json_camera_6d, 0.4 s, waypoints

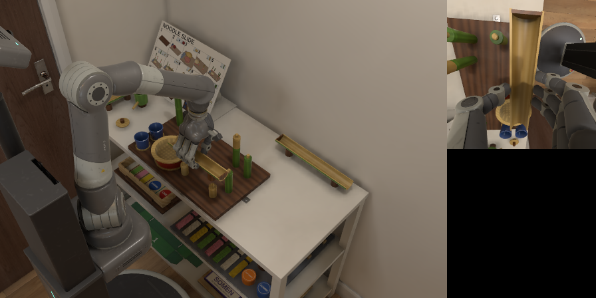R -91 19 1653, -5 72 69, -71 46 -54, 42, tips 0 -33 175, 30 32 178, 0 33 178, -30 33 178. Base. Camera 1371, 0 -70 -71
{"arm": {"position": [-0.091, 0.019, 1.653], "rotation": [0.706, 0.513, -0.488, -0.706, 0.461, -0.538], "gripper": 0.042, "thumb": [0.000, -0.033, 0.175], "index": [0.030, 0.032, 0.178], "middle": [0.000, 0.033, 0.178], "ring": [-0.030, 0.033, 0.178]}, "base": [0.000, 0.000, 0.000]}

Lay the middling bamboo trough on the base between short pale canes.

{"arm": {"position": [-0.091, 0.036, 1.671], "rotation": [0.709, 0.511, -0.486, -0.704, 0.466, -0.536], "gripper": 0.027, "thumb": [0.000, -0.019, 0.171], "index": [0.030, 0.024, 0.176], "middle": [0.000, 0.023, 0.176], "ring": [-0.030, 0.024, 0.176]}, "base": [0.000, 0.000, -0.001]}
